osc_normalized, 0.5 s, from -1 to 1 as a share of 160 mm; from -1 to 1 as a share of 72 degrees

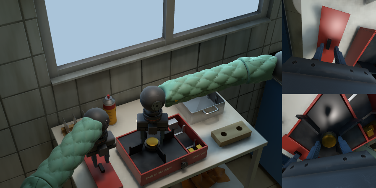R 671 254 918, 0 0 -100, -34 -94 0, 58. L 672 456 882, 0 0 -100, 10 -99 0, 34. Camera -254 630 1985, 72 -26 -64, -35 -94 -1

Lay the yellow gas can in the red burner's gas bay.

[0.048, 0.011, 0.230, 0.034, 0.022, -0.032, -0.06, 0.002, 0.000, -0.002, 0.000, 0.000, 0.000, 0.38]
